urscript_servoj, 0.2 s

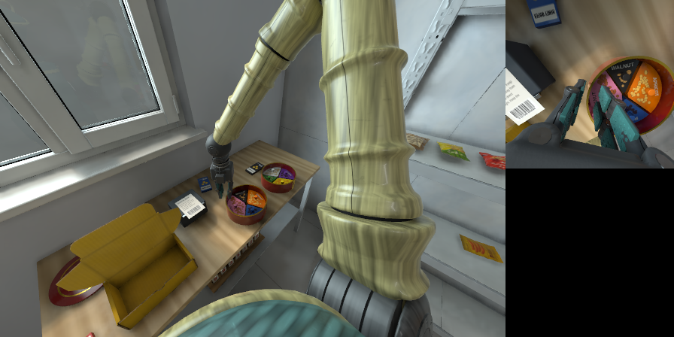R joints 151 22 7 126 -44 -33 75, 586 -272 109, 0 0 -100, -65 -76 0, 25. Torso joints 497. Base. Camera 118 -54 638, 62 -48 -62, -62 -79 0
servoj([2.6308, 0.3792, 0.1152, 2.2042, -0.7708, -0.5698, 1.3117])
rq_move(197)
set_torso([0.497])
set_base([0.000, 0.000, 0.0000])

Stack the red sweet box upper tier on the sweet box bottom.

servoj([2.5948, 0.3611, 0.1037, 2.2046, -0.7822, -0.5247, 1.3207])
